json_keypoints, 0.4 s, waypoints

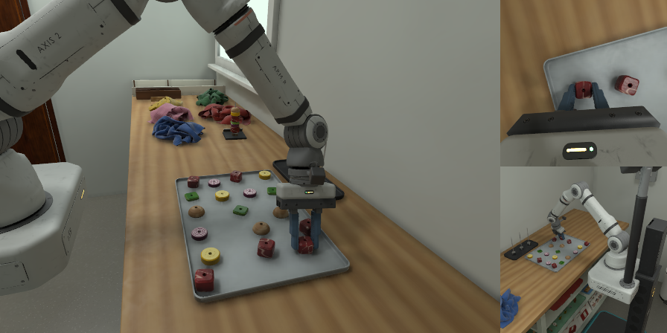R 612 -163 24, -8 -36 -93, -98 20 1, 31. Base. Camera 334 -575 412, 31 85 -42, 94 -33 4
{"arm": {"points": [622.6, -119.4, 135.1, 637.3, -168.4, 23.6, 587.5, -158.0, 24.1]}, "base": [0.0, 0.0, 0.000]}

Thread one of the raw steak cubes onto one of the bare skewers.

{"arm": {"points": [623.2, -118.6, 145.8, 636.6, -167.1, 34.3, 590.1, -157.8, 34.7]}}
